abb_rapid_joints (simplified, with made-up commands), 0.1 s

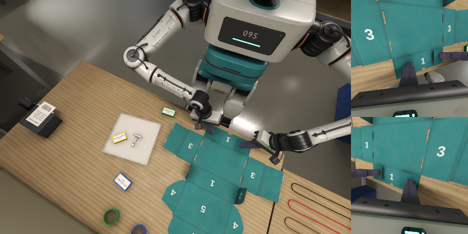R joints 68 30 -94 111 68 -59 87, 365 22 23, 2 41 -91, -6 -91 -42, 0. L joints 74 63 -99 114 92 -54 41, 375 184 24, -3 -41 -91, -6 -91 41, 0. Torso joints 363. Base. Camera 708 -65 809, -40 -13 -91, -37 93 3
T_ROB_R: MoveAbsJ [67.7,29.9,-93.9,111.3,68.1,-58.9,86.5], v10, fine, tool0;
T_ROB_R: g_MoveTo 0.0;
T_ROB_L: MoveAbsJ [73.5,62.8,-99.0,113.5,92.2,-54.1,41.3], v10, fine, tool0;
T_ROB_L: g_MoveTo 0.0;
Set_torso [362.5];
Set_base [0.0,0.0,0.0];

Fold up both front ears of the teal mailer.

T_ROB_R: MoveAbsJ [71.9,29.6,-92.8,114.1,70.8,-63.9,84.9], v200, fine, tool0;
T_ROB_R: g_MoveTo 0.3;
T_ROB_L: MoveAbsJ [77.4,63.6,-97.6,116.3,91.6,-60.4,41.0], v200, fine, tool0;
T_ROB_L: g_MoveTo 15.0;
Set_base [0.1,0.0,0.0];
